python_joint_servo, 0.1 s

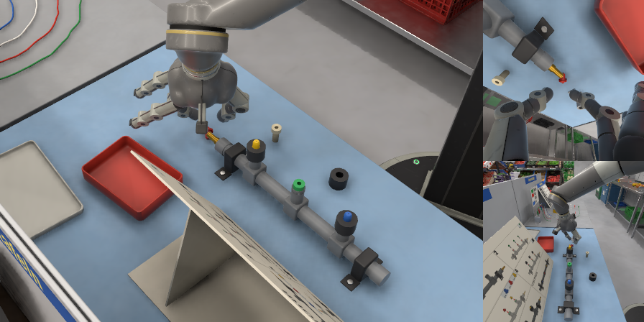R joints 32 69 -25 55 -16 78 -1, 503 -534 61, -31 -13 -94, 40 -92 0, 30, tips 0 -32 176, 30 124 157, 0 21 177, -30 123 158. Torso joints 856. Camera 1212 -143 865, -60 -27 -76, -43 90 3
arm.servo_j([0.553, 1.209, -0.438, 0.960, -0.287, 1.365, -0.024])
arm.gripper.move(0.030)
arm.move_thumb(0.000, -0.032, 0.176)
arm.move_index(0.030, 0.124, 0.157)
arm.move_middle(0.000, 0.021, 0.177)
arm.move_ring(-0.030, 0.123, 0.158)
torso.move(0.856)

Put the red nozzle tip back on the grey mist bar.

arm.servo_j([0.557, 1.219, -0.439, 0.946, -0.287, 1.376, -0.021])
arm.gripper.move(0.024)
arm.move_thumb(0.000, -0.027, 0.175)
arm.move_index(0.030, 0.120, 0.160)
arm.move_middle(0.000, 0.017, 0.176)
arm.move_ring(-0.030, 0.121, 0.160)
